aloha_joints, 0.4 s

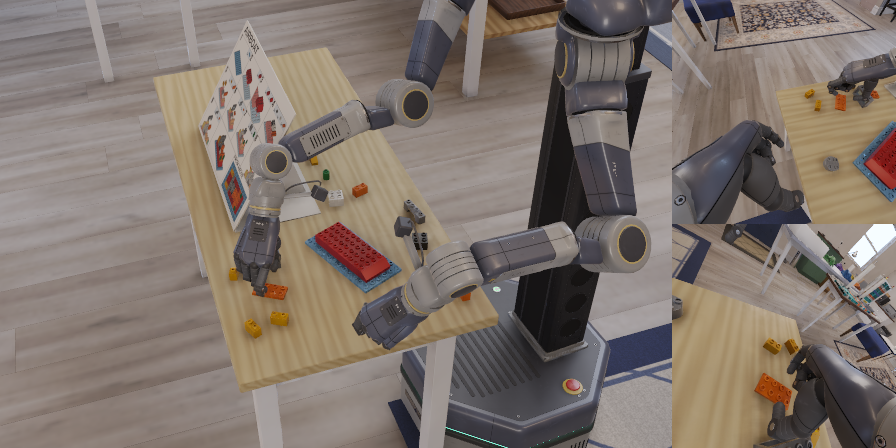R joints -29 48 31 37 6 -57 -54, 612 31 26, -1 0 -100, 58 81 0, 28, tips 16 17 107, 16 76 107, 6 44 74, -10 40 66, -21 39 60. L joints 70 41 -65 82 64 -79 9, 478 271 112, -27 -50 -82, -95 0 31, 47, tips 15 -4 124, 15 -89 125, 6 -43 74, -10 -40 66, -21 -39 60. Torso joints 569. Base. Camera 861 1092 1111, -26 -71 -66, -93 36 -2
[1.226, 0.710, -1.132, 1.423, 1.112, -1.388, 0.160, 0.49, 0.015, -0.004, 0.124, 0.015, -0.089, 0.125, 0.006, -0.043, 0.074, -0.010, -0.040, 0.066, -0.021, -0.039, 0.060, -0.502, 0.843, 0.536, 0.648, 0.103, -1.001, -0.950, 0.29, 0.016, 0.017, 0.107, 0.016, 0.076, 0.107, 0.006, 0.044, 0.074, -0.010, 0.040, 0.066, -0.021, 0.039, 0.060, 0.569, 0.000, 0.000, 0.000]

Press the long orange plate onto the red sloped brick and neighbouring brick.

[1.226, 0.710, -1.132, 1.423, 1.113, -1.388, 0.160, 0.49, 0.014, -0.004, 0.124, 0.015, -0.089, 0.125, 0.006, -0.043, 0.074, -0.010, -0.040, 0.066, -0.021, -0.040, 0.059, -0.467, 0.855, 0.536, 0.514, 0.122, -0.891, -0.998, 0.29, 0.017, 0.017, 0.107, 0.016, 0.076, 0.108, 0.006, 0.044, 0.074, -0.010, 0.040, 0.066, -0.021, 0.039, 0.060, 0.569, 0.000, 0.000, 0.000]
